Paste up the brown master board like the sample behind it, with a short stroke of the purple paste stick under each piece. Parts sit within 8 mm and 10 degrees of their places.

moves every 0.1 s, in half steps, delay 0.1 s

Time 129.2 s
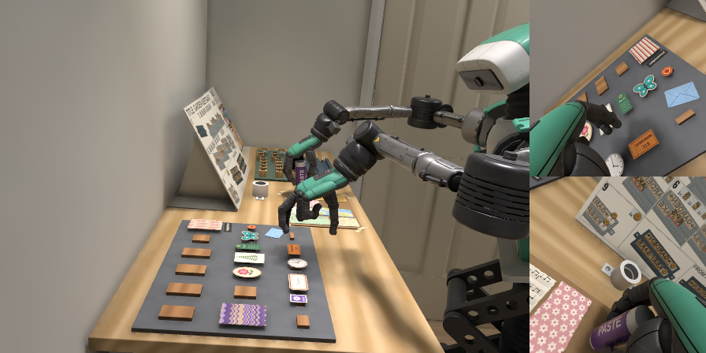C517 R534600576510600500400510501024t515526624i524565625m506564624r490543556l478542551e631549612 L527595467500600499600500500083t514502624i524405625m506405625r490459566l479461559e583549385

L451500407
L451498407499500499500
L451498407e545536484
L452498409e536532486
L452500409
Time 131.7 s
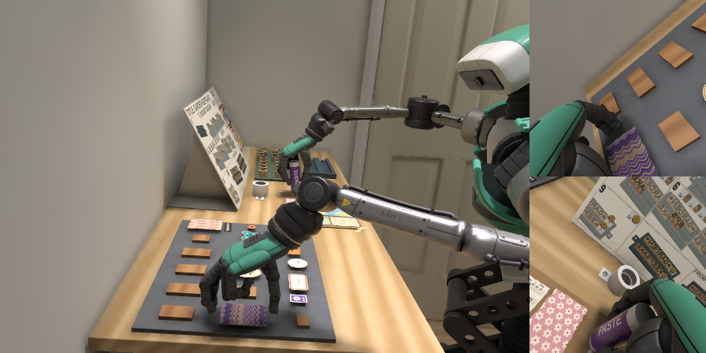C517 R530600575510599500401510501024t515526624i523566625m507564625r490543556l478542551e627549610 L499606412500600498600500500083t514502624i524405625m506404625r490459566l479461559e600561378

R494486503 L500512500
R500472508 L501506501
R505462517t502512497i499492498
R507462534
R509470551
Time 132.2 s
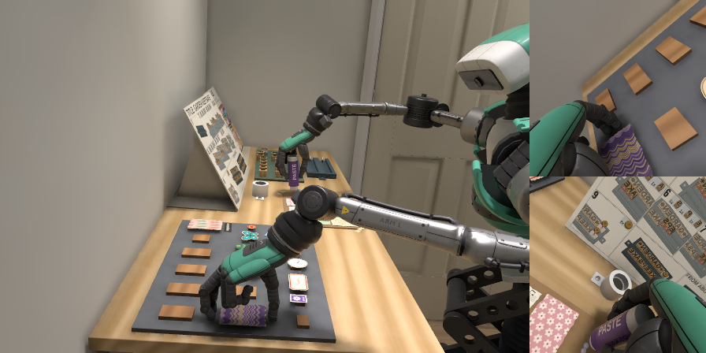C517 R529595578510600500400510501024t515526624i523566626m507565625r490543556l478542551e628547610 L499609413500600498600500500083t514502624i524405625m506404625r490459566l479461559e601561378

R509478554 L500502500
R508486547 Lt501500500m501500501
R504492531
R502494520
R501496510
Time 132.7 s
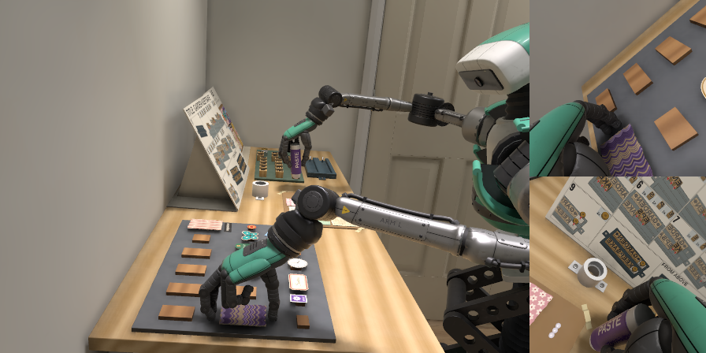C517 R531590590510600500400510501024t515526624i524566626m507564625r490543556l478542551e632547612 L499609412500600498600500500083t515502624i524405625m506404625r490459566l479461559e601561378

hold
Rt501511497
hold
Lt500496500i500503500m500502500
Rt501512497m500496498 L500500500t500494500i500505500m500505500
Rt501514497i499491497m500495498 Lt500494500
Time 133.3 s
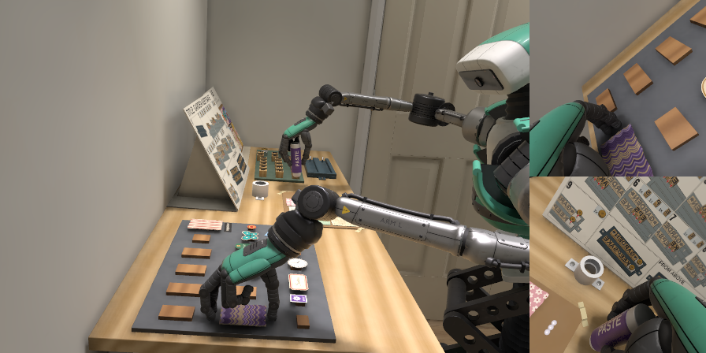C517 R531590591510600500400510501024t515526624i524566626m507564625r490543556l478542551e632547613 L499609412500600498600500500078t515499624i524407625m506405625r490459566l479461559e600561378

Lt500494500i500505500m500505500
Rt501515496 L503498500i500504500m500505500
Lt500499500i499500500m500505500
Lt500498500i500501500m501500500
L500498500t500497500m500499500
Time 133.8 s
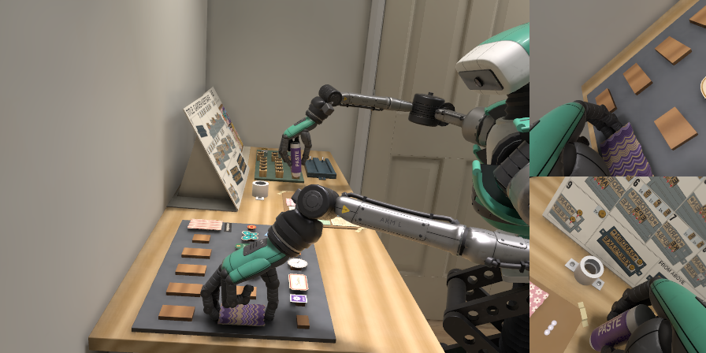C517 R531590591510600500400510501024t515526624i524565625m507564625r490543556l478542551e632547613 L499609413500600498600500500072t515497624i523410625m506410625r490459566l479461559e601561378

Lr500500499l500500499
hold
L500498500
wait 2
L500498500
hold
L500496500
L501492499
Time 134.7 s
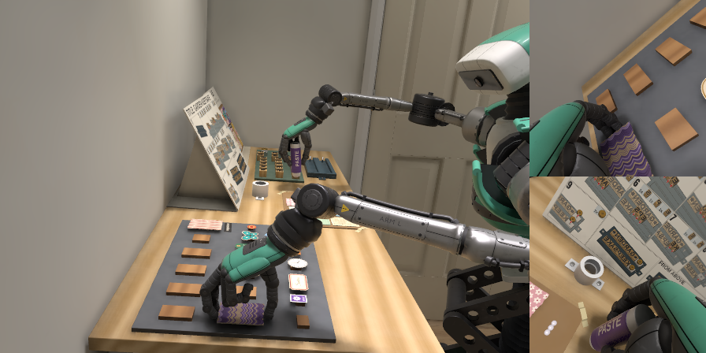C517 R531590591510600500400510501024t515526624i524565625m507564625r490543556l478542551e632547613 L499608413500600498600500500072t515496624i524409625m506408625r490460565l478461558e600561378

L501486499
L500480500
L500476500
L501474501
L501478501
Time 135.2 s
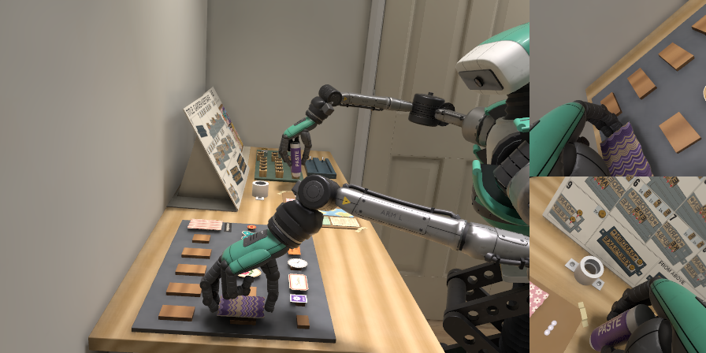C517 R531590591510600500400510501024t515526624i524565625m507564625r490543556l478542551e632547613 L499604412500600498600500500072t515496624i524409625m506408625r490460565l478461558e600560378

L500484500
hold
L500496500
hold
hold
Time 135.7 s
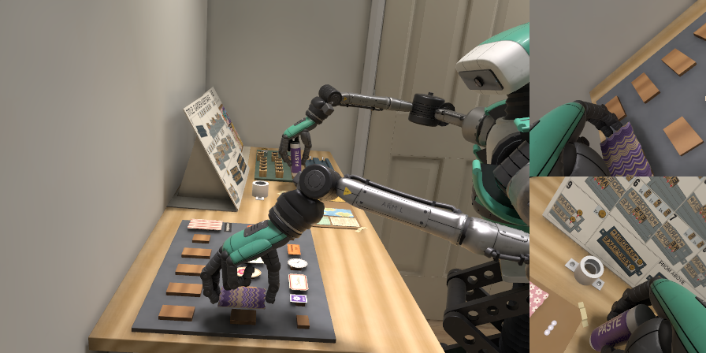C517 R531590591510600500400510501024t515526624i524565625m507564625r490543556l478542551e632547613 L499601413500600498600500500072t515496624i524409625m506408625r490460565l478461558e600560378

R503498506 L501494504
R505498514 L504490510
R507498529 L507490526
R511496542500502500500t502514497 L509494540
R514494557500506500500e526494511 L513496556
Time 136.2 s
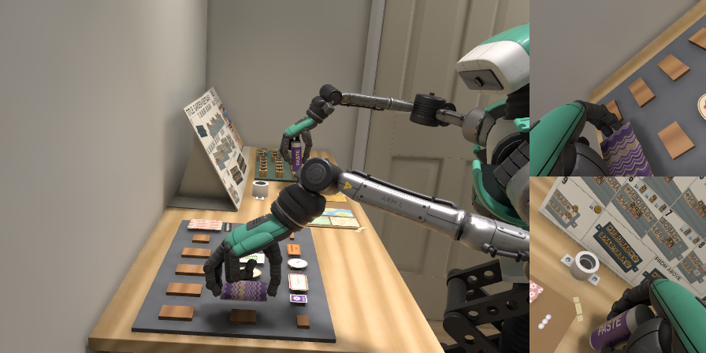C517 R532590596510600500400510501024t515526624i524565625m507564625r490543556l478542551e634547614 L500599418500600498600500500072t515496624i524409625m506408625r490460565l478461558e599559378

R518494570500512500500 L515496570
R520492584500518503500 L520498584
R524492595500522503500 L522498596
R524492600500524503500 L522498602
R524492597500524500500t502513497 L523500606
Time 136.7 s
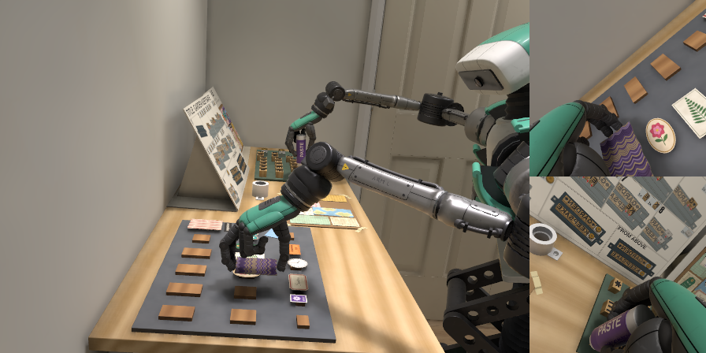C517 R538588619508600498402508518024t515526624i524565625m507564625r490543556l478542551e642547617 L505599441500600498600500500072t515496624i524409625m506408625r490460565l478461558e590554381

R523494590500520500500t502512497i498492498 L523500606
R520492582501516501500m500496498e510500505 L523500606e440456541
R518494570501512501500e508496503 L523498606e438450551
R516494559501508501500 L525496605e438450559
R512496546 L525500605500500500500e439456567
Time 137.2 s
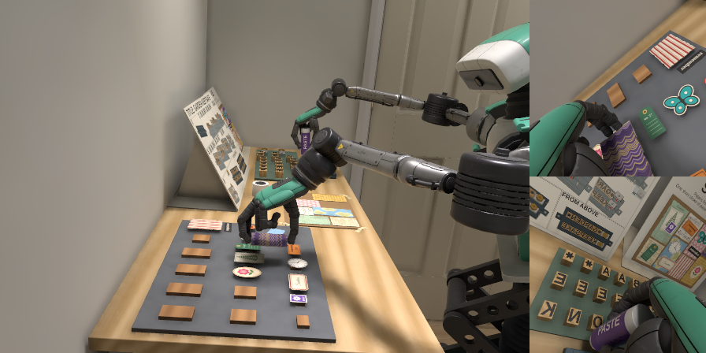C517 R543587640507600497405507531024t516526624i523566625m507564624r490543556l478542551e645547618 L511599470501600498600499500072t515496624i524409625m506408625r490460565l478461558e574542394

R508494536t501514496i499491497 L523500606e441458575
R506498524m500495498 L522500604e444464587
R505500514e504490499 L523500606e452470590
R503498506500502500500t501516496i498490497m500494498 L523498606e456474594
Rt501518495i498489497m499493498 L525498605501500501500e463480596
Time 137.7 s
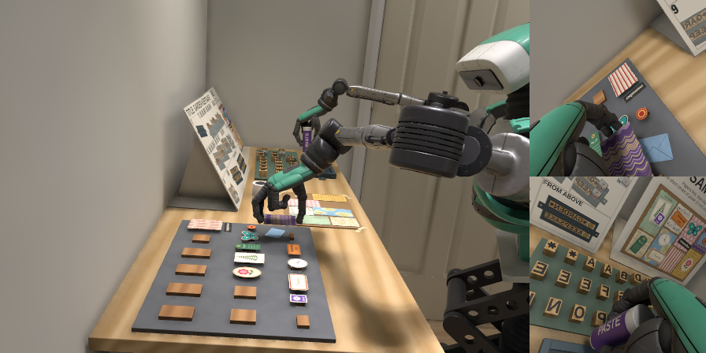C517 R544586646507600497406507532024t516526624i524565625m507564624r490543556l478542551e645545618 L517599499501600497600499500072t515496624i524409625m506408625r490460565l478461558e559533417

Rt501519495 L523498606e470482601
L523500606
L523498606
Rt501517495 L525500605e491496603
Rt501516496i499490497m500494497 L525500605
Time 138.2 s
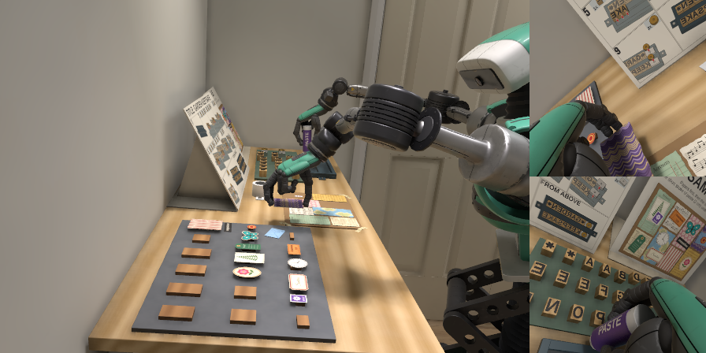C517 R544586646507600498406507532023t515526624i523566625m506564625r490543556l478542551e645545618 L524599527501600497600499500072t515496624i524409625m506408625r490460565l478461558e553530445

Rt501515496 L523498606
Rt501514497m500495498 L523498606
L524500603e521508603
L524504597
L520504590
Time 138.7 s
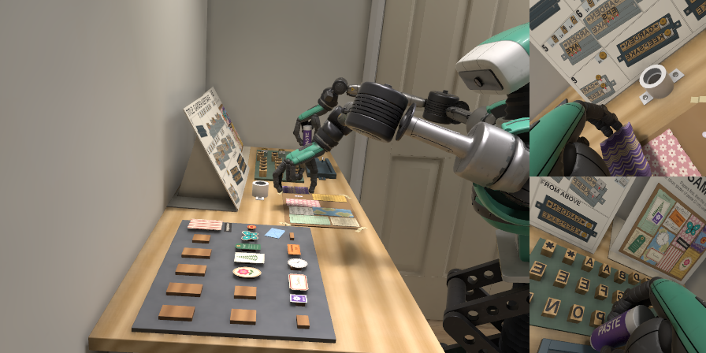C517 R544586646507600498406507532024t515526624i524565625m506564624r490543556l478542551e645545618 L530600555501600497600499500072t515496624i524409625m506408625r490460565l478461558e557533472

Ri499491498 L517508582
Rt501513497i499492498 L515514570e525542566
Rm501496499 L513520556e520550552
Rt501512497 L508526541e516550542
Rt501511497m500497499 L503530524e509544522
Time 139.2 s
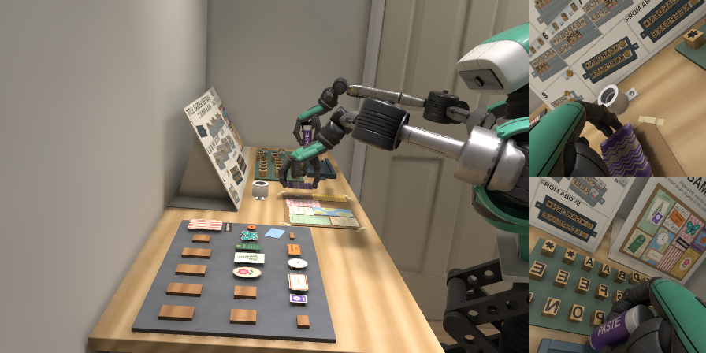C517 R544586646507600497406507532024t515526624i524565625m507564625r490543556l478542551e645545618 L534604573501600497600499500072t515496624i524409625m506408625r490460565l478461558e564544489

Rt501510497i498493498 L501530510e501542510
Rt501510498 L500524503e498530504
Rt501511497 L500516500e499520501
Rt501515496i499491497m500495498
R501498499t501516496i499490497m500494498 L501502499
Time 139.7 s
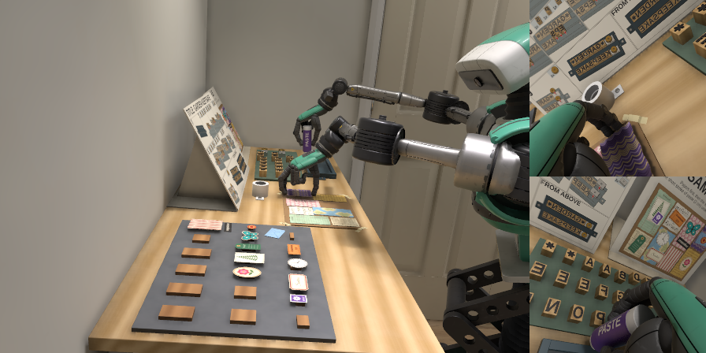C517 R544586646507600497406507532024t515526624i523566625m506564625r490543556l478542551e645545618 L534610575500600498600500500072t515496624i524409625m506408625r490460565l478461558e564551490

Rt501517496 L501500499500498500500
hold
hold
Rt502515496
L500498500t500499500i500501500e499508496
Rt502513497i499491498m500495498 L500496500t500501500i500499500m500499500e499512496
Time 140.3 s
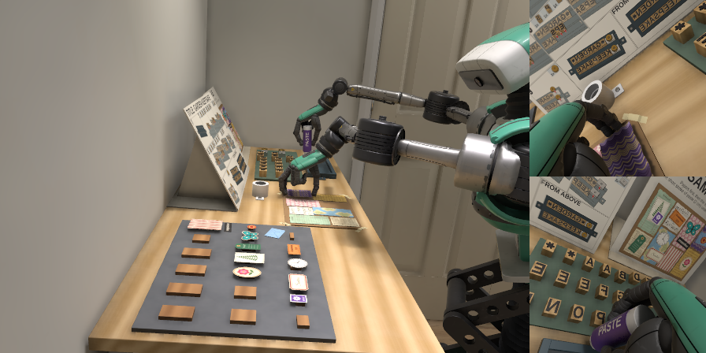C517 R544586646507600497406507532024t515526624i524565625m506564625r490543556l478542551e645545618 L534610575500600498600500501072t515496624i524409625m506408625r490460565l478461558e564551491

Rt501513497i499492498 L500494500t500502500i500498500m500498500e499510496
L500488500t500502500i500498500m500497500
Rt501512497m500496499 L501482499t500503500i500497500m500497500
R502498493t501511497 L500470497t500506500i500496500m500496500r500500501
R504500483 L498460491500502500500i500497500m500498500l500500501
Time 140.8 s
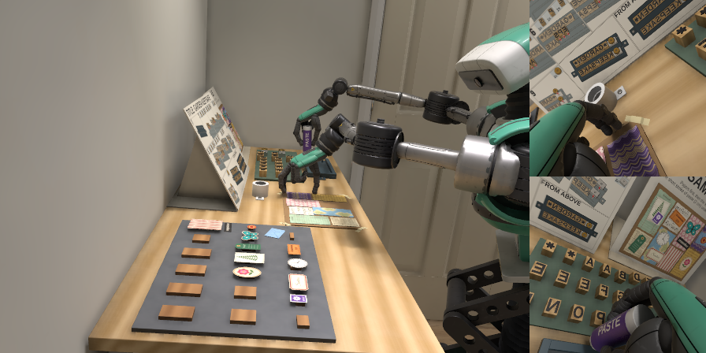C517 R544586646507600497406507532024t515526624i524566625m506564625r490543556l478542551e645545618 L534607575500600498600500501078t515498624i524406625m506405625r490460565l478461558e564551490

R507500469i498493498 L488454475500508500500t500503500
R509500457500498500500 L477458456500516500500
R508500441500496500500t501513497i499492498m500496498 L467468440499524501500
R510500428500496500500t501514497i499491498m500495498 L463478433499532501500
R515502413500492500500 L465488435497536500500e465490405
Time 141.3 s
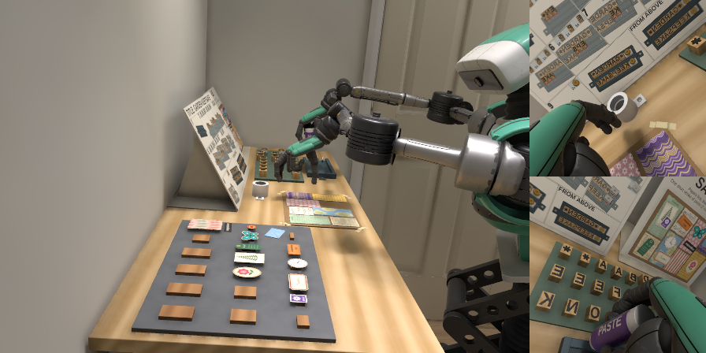C517 R546587634507600498405507531024t515526624i523566625m506564625r490543556l478542551e651545620 L528597565499600497599501487084t515503624i524404625m506404625r490460566l478461559e555547474

R520502403499488499500 L468494438497536500500e473492408
R520502398499486499500t501513497 L470496443499536501500e481498414
R519502393499486499500t501512497i499492497m500496498 L471498448500536500500
R519502390500484500500t501511498i499493498 L471498448499536499500
R521506392499482499500t501510498m500497499 L470502449497536500500
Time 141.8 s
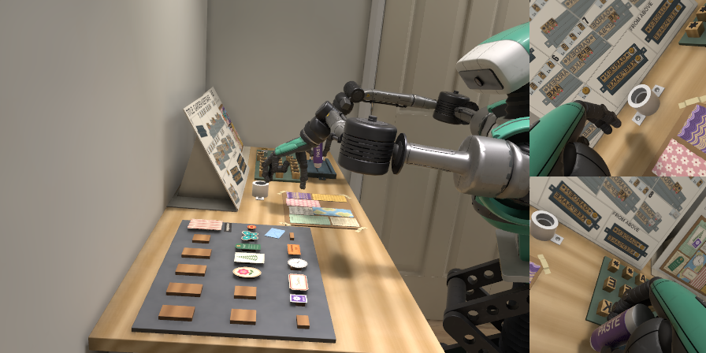C517 R550588611507600499403507521024t515526624i523565626m506564625r490543556l478542551e655545620 L520595550497600497590501457084t515503624i524404625m506404625r490460566l478461559e551546455

R519504393499484499500t501512497 L468500453499536501500
R518504395499484499500i499492498m500496499e487494498 L470500455499538499500
R519504399499486499500e483490496 L468498456497538500500e504504448
R517506406500488500500e479492495 L467500457499536501500e505502455
R515506416499490501500e479496495 L465498459499536501500
